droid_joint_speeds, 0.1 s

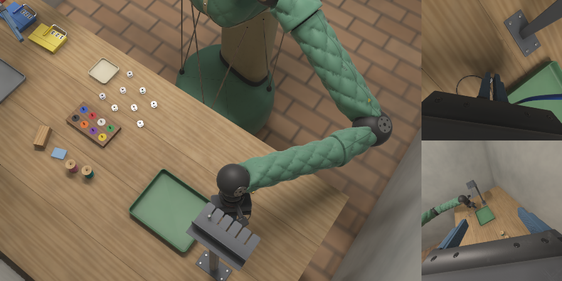R joints 74 19 -35 91 -86 79 -15, 833 55 1302, 10 89 -44, 99 -14 -5, 110. L joints 1 65 5 116 -128 97 70, 629 637 835, 23 22 -95, 78 -62 5, 8. Torso joints 595. Camera 892 830 2120, -29 -30 -91, -73 69 0

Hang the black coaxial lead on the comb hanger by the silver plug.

[0.02, 0.00, 0.00, -0.02, 0.01, 0.01, 0.01, 0.00, -0.53, 0.03, 0.67, 0.35, -0.27, -0.30, -0.16, 1.00, -0.016]
